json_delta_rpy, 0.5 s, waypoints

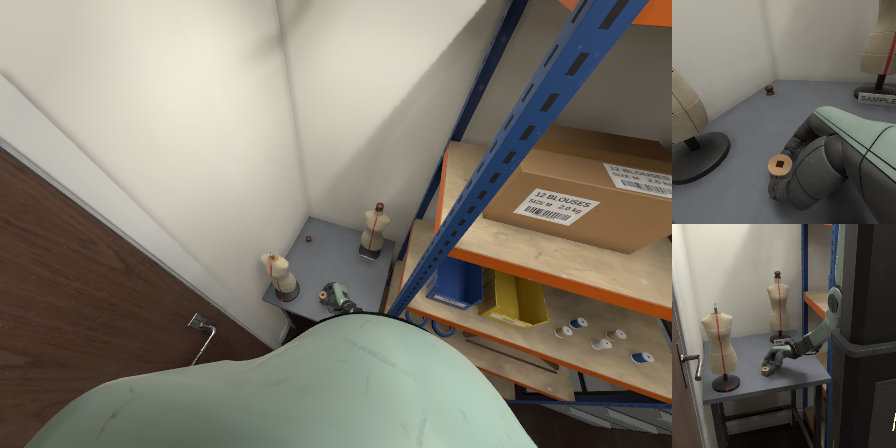R 436 219 19, -13 66 -74, 98 19 0, 16, tips 19 31 148, 21 82 150, 8 52 82, -13 48 74. Base. Head 21 52. Camera 100 27 1085, 57 22 -79, 36 -93 0

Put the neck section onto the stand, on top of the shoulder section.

{"arm": {"position": {"x": 1.4, "y": 2.7, "z": 21.5}, "grip": 0.01, "thumb": {"thumb_x": 1.0, "thumb_y": 11.1, "thumb_z": -2.4}, "index": {"index_x": 1.4, "index_y": -11.1, "index_z": -2.7}, "middle": {"middle_x": 0.0, "middle_y": 0.0, "middle_z": -5.5}, "ring": {"ring_x": 0.0, "ring_y": 1.3, "ring_z": -5.0}}}
